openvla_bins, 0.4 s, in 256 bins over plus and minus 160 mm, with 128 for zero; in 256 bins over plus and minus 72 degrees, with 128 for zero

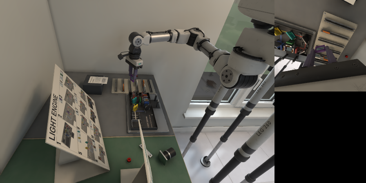R -29 -100 891, -10 79 61, -59 -54 60, 35. Base. Camera 1389, 10 -79 -60

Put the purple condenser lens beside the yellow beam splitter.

141 184 56 134 87 97 0 128 128 128
